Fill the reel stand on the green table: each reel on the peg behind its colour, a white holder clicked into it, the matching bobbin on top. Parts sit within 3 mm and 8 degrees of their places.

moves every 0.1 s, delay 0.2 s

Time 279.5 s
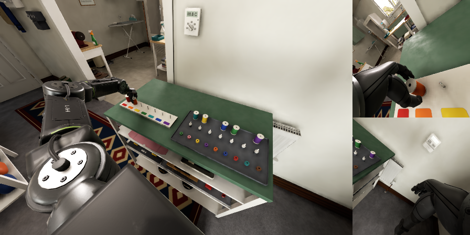C546 R633573227500600500562500579081t513490603i518589604m503590605r489590602l476588586e596562145 L426631417500600500492500400042t513488604i520434605m505433605r492466553l482467548e412560325 E538546

L517475493500504500500l500500501
L533477487500506500500
L549483482500507500500
L558491479500507500500
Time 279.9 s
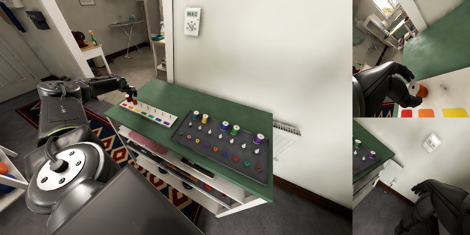C546 R633573227500600500562500579081t513490603i518589604m503590605r489590602l476588586e596562144 L427626417500600500490500400042t513488604i520434605m506433605r492467555l482467549e411559324 E538546

L562495478500507499500
L563498477500507499500
L563499477500508499500
Re501500500 L563500477500508500500e514495512
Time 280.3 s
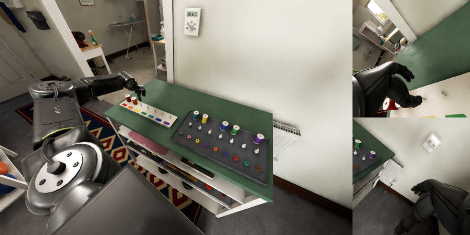C546 R633573227500600500562500579081t513490603i518589604m503590605r489590602l476588586e596562145 L446622411500600500482500402042t513488604i520434605m506433605r492467555l482467550e409558323 E538546

L563500477499508500500
L563499478499508500500
L562499477499508499500
L562499477500508499500
